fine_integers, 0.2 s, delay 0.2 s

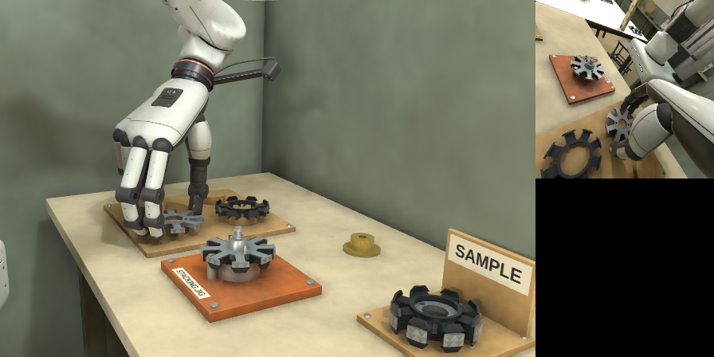R 360 352 33, 0 0 -100, -59 -80 0, 83, tips 21 14 177, 34 118 178, 9 118 178, -14 57 90, -30 56 81. Camera 374 -414 290, 15 95 -26, 99 -15 2
35969,35174,3298,29825,-9805,-25,8265,2142,1438,17661,3350,11837,17810,899,11829,17766,-1429,5747,9044,-3035,5647,8147

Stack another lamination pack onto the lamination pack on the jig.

35961,35200,4098,29822,-9807,-23,6696,2176,2555,17652,3350,11185,17810,901,11283,17730,-1419,5858,8406,-2967,5806,7633
